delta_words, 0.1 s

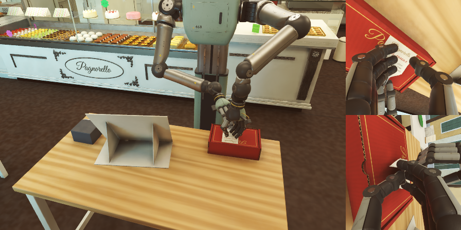R 270 727 1008, 25 39 -89, -16 -89 -44, 0, tips 0 -6 144, 23 -2 144, 0 7 147, -23 1 146. L 250 720 920, -10 99 -3, -93 -11 -35, 20, tips 0 20 145, 23 -18 147, 0 -18 147, -23 -18 147. Base. Camera 1642, -2 55 83, 100 3 0

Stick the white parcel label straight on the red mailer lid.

R right 1 tipaway 0t500509496i500500500m500485493r500500500 L left 10 down 18 away 2 cw 1 open 1t500500500i500500500m500500500r500499500 B500500500
